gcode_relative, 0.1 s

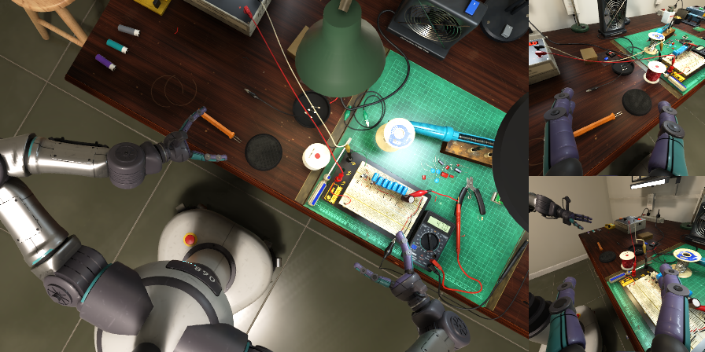R 323 -276 165, 41 87 -26, 90 -44 -6, 83, tips 0 -50 96, 8 49 97, -8 49 97. L 362 107 142, 72 -50 -49, -58 -81 -3, 83, tips 0 50 96, 8 -49 97, -8 -49 97. Camera 305 -35 947, 5 2 -100, 49 -87 1

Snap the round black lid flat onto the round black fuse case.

T2 G91 G1 X-1.3 Y-17.0 Z-12.3 A0.9 B0.8 C1.7 S83.2
